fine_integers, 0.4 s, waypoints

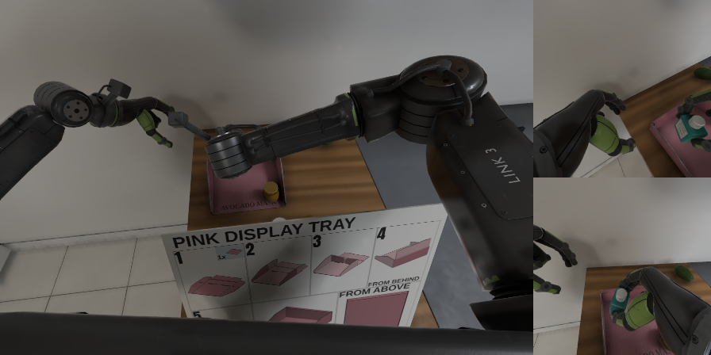R 472 138 118, 17 45 -88, 94 -33 1, 35, tips 15 22 124, 24 71 125, 6 71 125, -10 43 56, -22 42 51. L 521 262 138, -1 -46 -89, -100 3 0, 56, tips 15 -11 124, 24 -82 125, 6 -83 125, -10 -41 66, -21 -39 60. Base. Head 2 56. Camera 95 5 575, 56 2 -83, 3 -100 0
47198,13786,11774,-22830,-16219,-5965,3468,1499,2162,12402,2386,7128,12506,628,7133,12488,-994,4335,5560,-2188,4201,5064,52106,26195,13799,19236,-19766,4712,5598,1516,-1136,12439,2408,-8210,12505,630,-8260,12541,-972,-4056,6615,-2143,-3941,5975,0,0,0,343,9729

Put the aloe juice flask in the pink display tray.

47086,13790,7766,-22829,-16224,-5962,2008,1695,4199,11890,2281,6139,12291,542,6100,12180,-1009,4276,5580,-2137,4157,5099,52125,26182,13778,19245,-19771,4695,5622,1519,-1147,12441,2410,-8197,12506,631,-8247,12540,-973,-4059,6555,-2127,-3942,5979,-1,-3,-1,345,9727
